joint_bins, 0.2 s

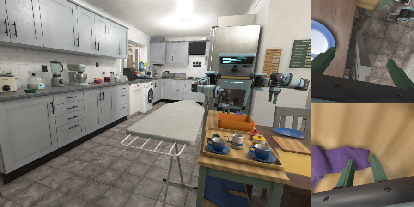R joints 108 23 -89 90 86 -83 30, 510 -62 816, -8 11 -99, 60 -79 -13, 33. L joints 115 67 -73 127 97 -101 -29, 401 298 963, 1 -1 -100, -100 -1 -1, 110. Torso joints 377. Base. Camera 2060 -177 1207, -92 -34 -20, -35 94 3

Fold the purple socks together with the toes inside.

128 127 128 129 128 128 130 53 128 128 128 128 128 128 128 255 128 128 128 128
